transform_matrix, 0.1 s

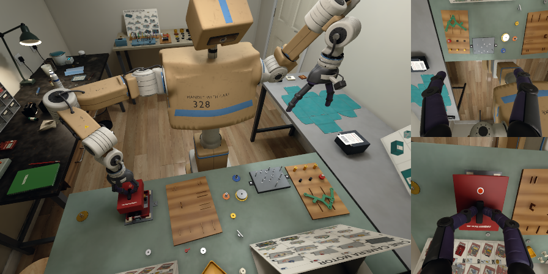R 304 -419 147, 0 0 -100, -1 100 0, 7, tips 0 -12 145, 0 12 146. L 299 283 477, 0 0 -100, 0 -100 0, 126, tips 0 75 146, 0 -74 147. Base. Camera 773 -179 888, -69 13 -71, 20 98 -1
right matrix: -1.000 -0.008 -0.005 0.304 -0.008 1.000 -0.004 -0.419 0.005 -0.004 -1.000 0.147; gripper: 0.007; thumb: 0.000 -0.012 0.145; index: 0.000 0.012 0.146
left matrix: 1.000 -0.001 -0.003 0.299 -0.001 -1.000 0.000 0.283 -0.003 0.000 -1.000 0.477; gripper: 0.126; thumb: 0.000 0.075 0.146; index: 0.000 -0.074 0.147
base: 0.000 0.000 0.000

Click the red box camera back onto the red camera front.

right matrix: -1.000 -0.008 -0.004 0.306 -0.008 1.000 0.004 -0.409 0.004 0.004 -1.000 0.148; gripper: 0.000; thumb: 0.000 0.012 0.132; index: 0.000 -0.023 0.124
left matrix: 1.000 0.000 -0.002 0.299 0.000 -1.000 -0.002 0.283 -0.002 0.002 -1.000 0.478
